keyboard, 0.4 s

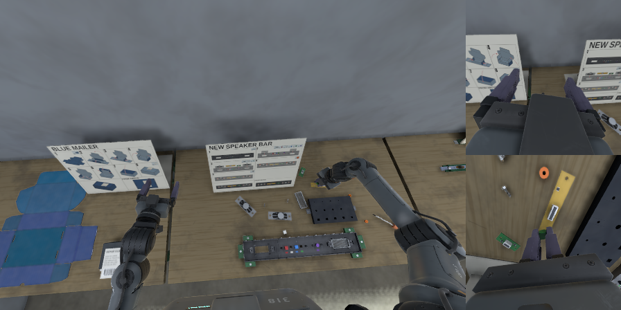R 471 906 203, 0 100 0, 48 0 -88, 15. L -266 633 135, 0 46 89, 99 15 -8, 94. Base. Head -4 68. Camera 945, 0 93 38, 100 0 0

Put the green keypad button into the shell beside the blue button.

R> a18 r45 s42 e3 x4
